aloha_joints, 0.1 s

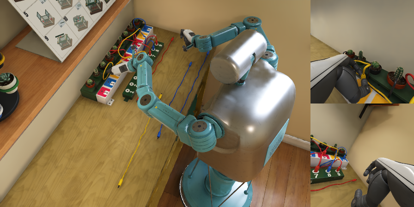R joints 88 55 -84 127 20 -96 107, 566 -268 942, 43 -4 -90, 74 -56 38, 27, tips 16 18 106, 16 77 108, 6 43 74. L joints 80 -1 -70 50 4 -84 143, 753 97 885, 70 -13 -70, -21 -98 -3, 2, tips 19 -34 107, 19 -58 108, 7 -45 62. Torso joints 225. Base. Camera -114 737 2035, 38 -44 -81, -75 -66 0
[1.398, -0.014, -1.229, 0.872, 0.075, -1.459, 2.497, 0.02, 0.019, -0.034, 0.107, 0.019, -0.058, 0.108, 0.007, -0.045, 0.062, 1.529, 0.957, -1.465, 2.222, 0.348, -1.679, 1.868, 0.28, 0.016, 0.018, 0.106, 0.016, 0.077, 0.108, 0.006, 0.043, 0.074, 0.225, 0.000, 0.000, 0.000]

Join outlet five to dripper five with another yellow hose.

[1.390, -0.015, -1.230, 0.866, 0.069, -1.450, 2.505, 0.00, 0.019, -0.043, 0.102, 0.020, -0.050, 0.103, 0.007, -0.045, 0.062, 1.528, 0.957, -1.465, 2.222, 0.347, -1.679, 1.869, 0.28, 0.016, 0.017, 0.106, 0.016, 0.077, 0.108, 0.007, 0.043, 0.074, 0.225, 0.000, 0.000, 0.000]
